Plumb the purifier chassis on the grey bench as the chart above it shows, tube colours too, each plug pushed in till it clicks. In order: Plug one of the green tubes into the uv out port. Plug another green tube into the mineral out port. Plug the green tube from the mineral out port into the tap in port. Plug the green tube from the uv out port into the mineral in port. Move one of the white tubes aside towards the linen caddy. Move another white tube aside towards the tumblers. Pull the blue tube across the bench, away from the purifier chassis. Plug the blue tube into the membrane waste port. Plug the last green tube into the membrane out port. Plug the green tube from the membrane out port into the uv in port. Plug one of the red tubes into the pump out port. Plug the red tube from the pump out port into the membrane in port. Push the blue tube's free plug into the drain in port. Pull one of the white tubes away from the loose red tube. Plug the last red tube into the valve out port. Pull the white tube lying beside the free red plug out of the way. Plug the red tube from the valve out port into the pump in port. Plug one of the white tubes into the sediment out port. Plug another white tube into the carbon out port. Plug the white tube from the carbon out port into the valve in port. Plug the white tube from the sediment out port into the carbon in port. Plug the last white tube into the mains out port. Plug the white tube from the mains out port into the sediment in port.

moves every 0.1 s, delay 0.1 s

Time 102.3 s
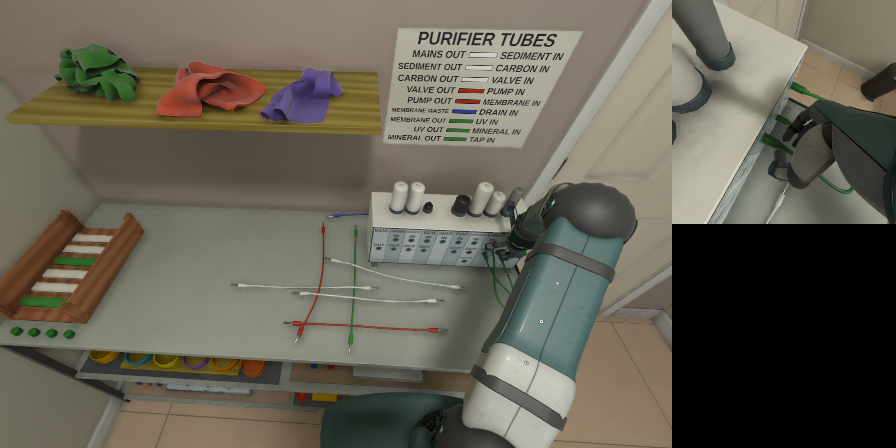C548 R623690397456582537587549493009t518530608i518565608m507544573e584573324 E502548

R467481488503492496500i500499500
R450488490504487495500t500501499
R442495491504485495500
R439498492504484495500
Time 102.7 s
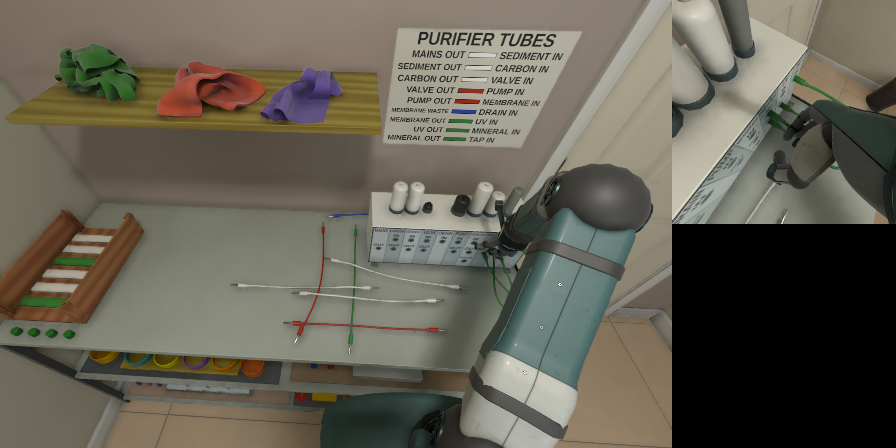C548 R608684393456583536590544507011t518528606i517565608m507544574e578562320 E502548

R439499492505484495500
R439499492505483495500
R438499492505483495500
R438498493505483495500
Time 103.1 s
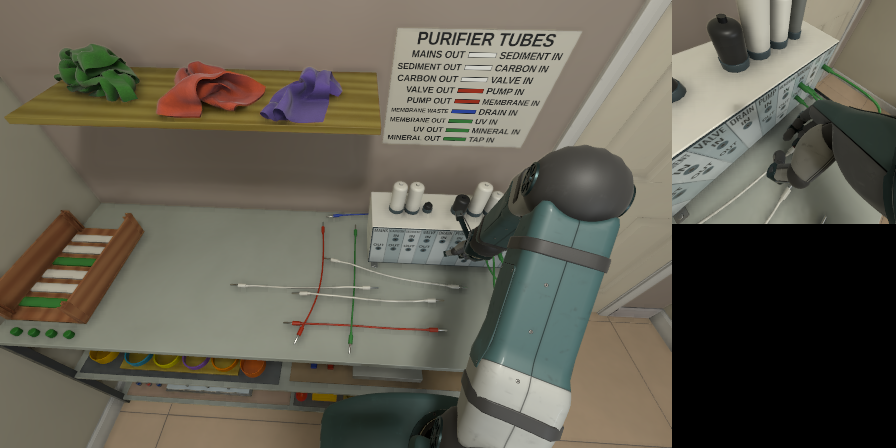C548 R583683389455584531588535531011t518528607i517565608m507544574e567555319 E502548

R438498493505482495500
R438498493505482495500
R438499492506482496500
R438499492506481496500
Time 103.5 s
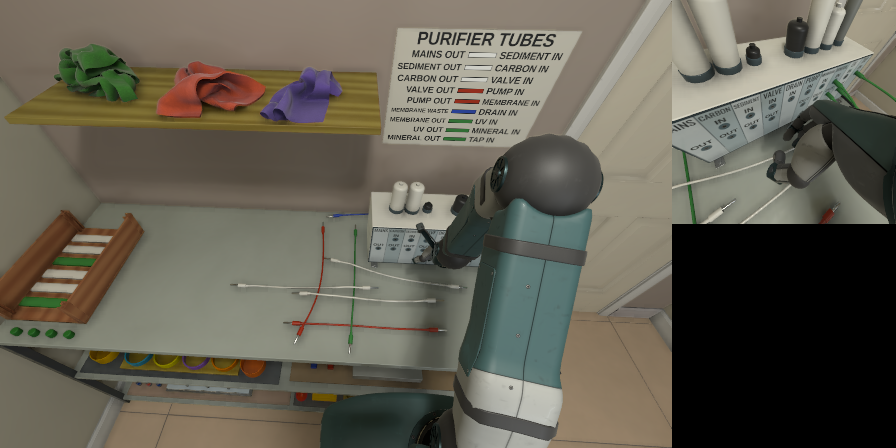C548 R559682385454585526579526556011t518528607i517565608m507544574e556551318 E502548

R438498493506481496500
R438498493507481496500
R438499492507481496500
R437499492507480497500
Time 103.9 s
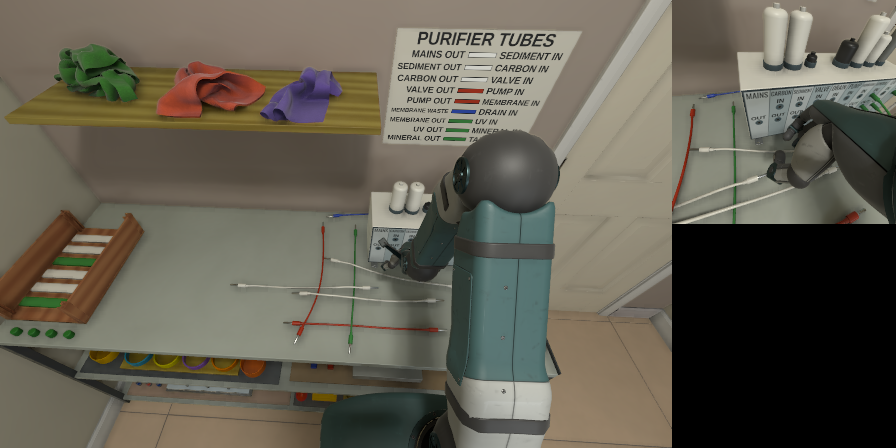C548 R534682382454586521562514577011t518528607i517565608m507544574e544550319 E502548

R437499492507481497500
R437499492507481497500
R438498492507481497500
R438498492508481498500
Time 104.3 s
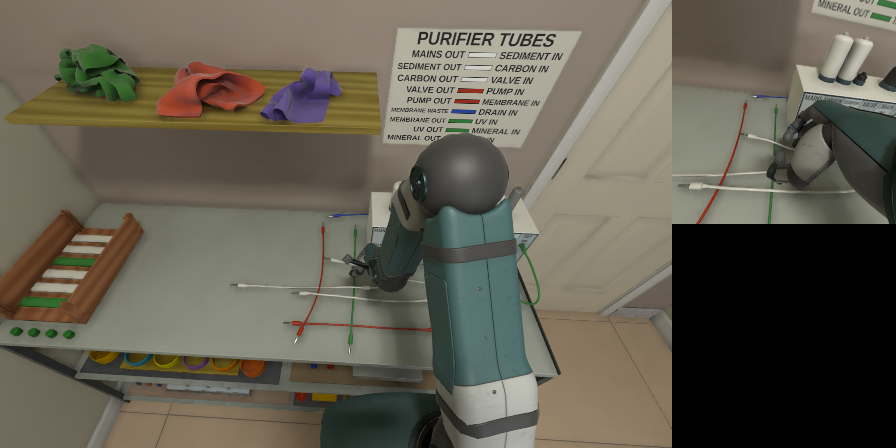C548 R509681378453587516538503592011t518528607i517565608m507544574e532551319 E502548

R439499491508482498500
R444499492507484499500
R451499493506486499500
R462499495505490500500
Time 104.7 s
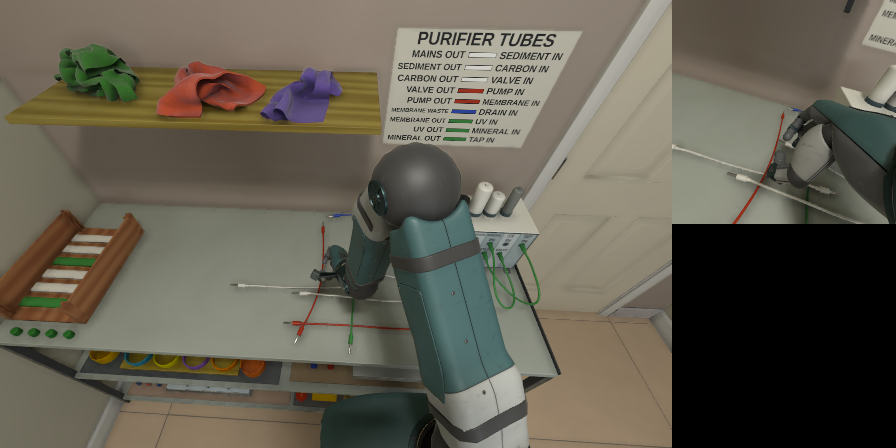C548 R486681375452587514514492599011t518528607i517565608m507544574e520554318 E502548

R474499496503493500500
R485499498502496500500
R493500499
R497500499
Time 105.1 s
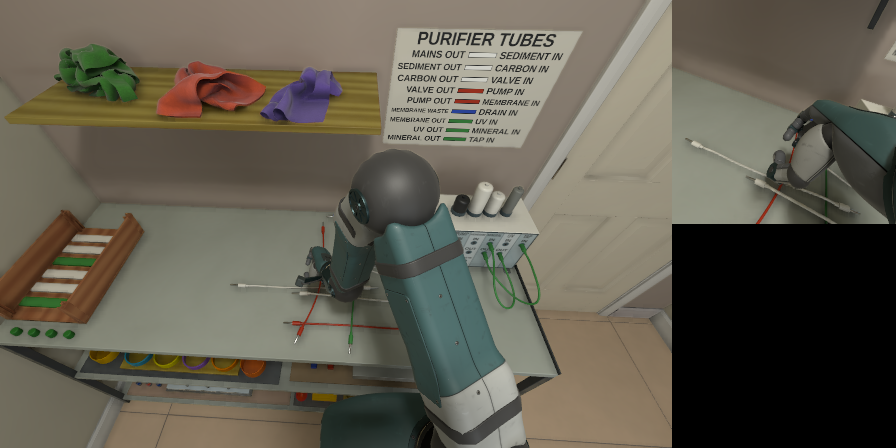C548 R477680374451586513505488599011t518528607i517565608m507544574e515555317 E502548

hold
hold
hold
R500502500
R500506500e500506500
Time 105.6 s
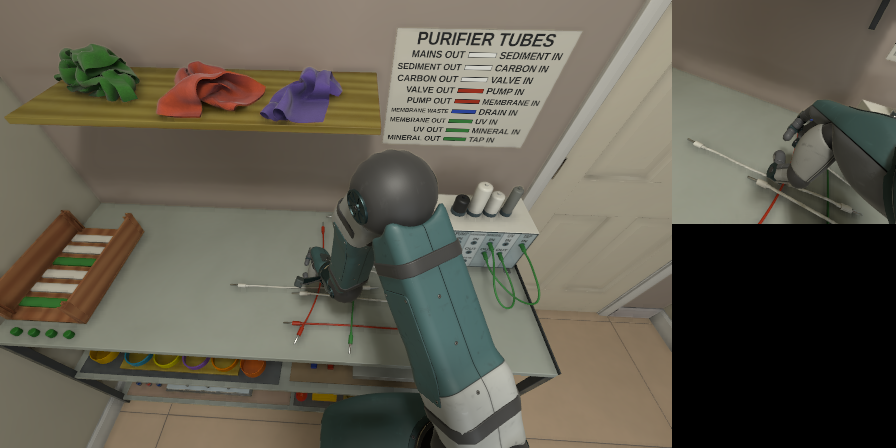C548 R476680373451586513505488599011t518528607i517565608m507544574e514555317 E502548

R500512500e500512499
R501519500e500519500
R500524500e499523502
R500528500e498526504
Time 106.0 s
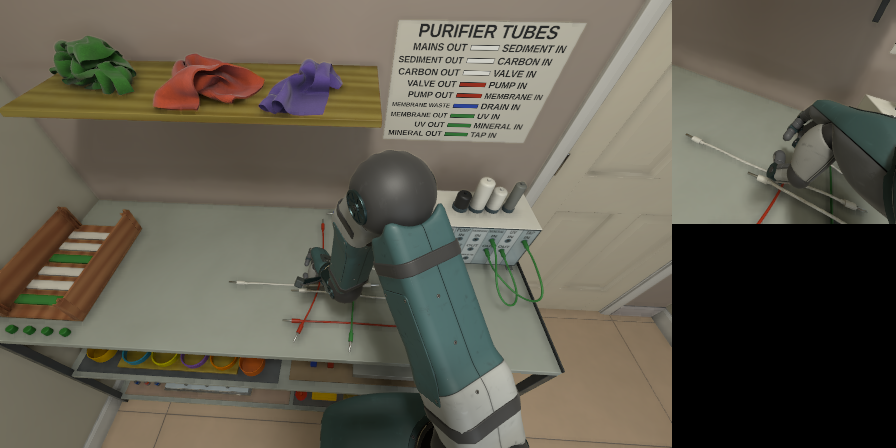C548 R476681373451586513505488599011t518528607i517565608m507544574e514554318 E502548

R500525500e499524502
R500521500e500521500
R500520500e500520499
R500521500e500521500
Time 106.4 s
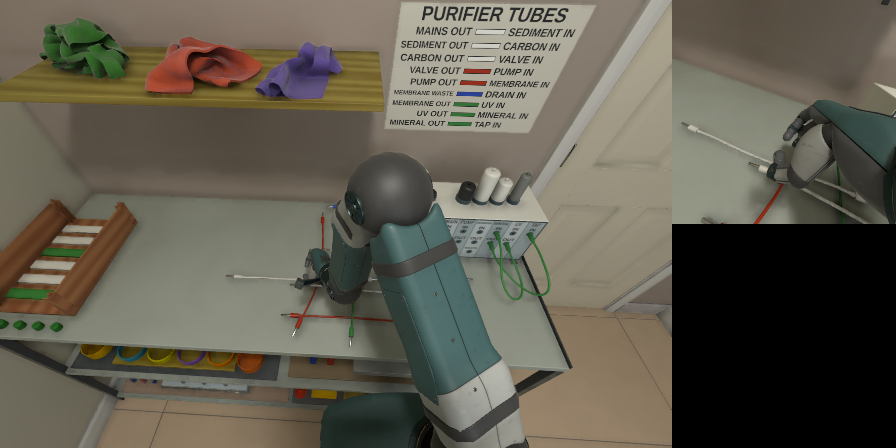C548 R476682373451586513505488599011t518528607i517565608m507544574e514556319 E502548

R500520500e501520499
R501521500e501521499
R501522500e500522500
R500522500e500522500
